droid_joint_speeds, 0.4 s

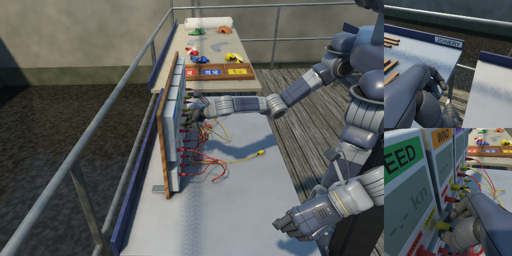R joints -19 56 -32 55 -28 -94 127, 671 -15 207, 65 10 -76, 22 -97 5, 3, tips 17 34 124, 16 58 126, 6 45 63, -10 43 56, -22 42 51. L joints 57 22 29 122 44 -115 6, 297 462 242, 49 -37 -79, -64 -77 -3, 15, tips 17 -26 106, 17 -68 108, 7 -44 74, -10 -40 66, -22 -39 60. Torso joints 614. Base. Camera 390 964 809, 22 -82 -53, -97 -24 -3

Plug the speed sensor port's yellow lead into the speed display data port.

[-0.04, 0.07, 0.03, -0.15, 0.02, 0.07, 0.05, 1.00, 0.000, 0.000, 0.000, 0.001, -0.002, -0.001, 0.000, 0.000, 0.000, 0.000, 0.000, 0.000, 0.000, 0.000, 0.000, -0.01, 0.00, -0.01, -0.01, -0.01, 0.01, 0.00, 0.84, 0.000, 0.000, 0.000, 0.000, 0.000, 0.000, 0.000, 0.000, 0.000, 0.000, 0.000, 0.000, 0.000, 0.000, 0.000, 0.000, 0.000, 0.000, 0.000]
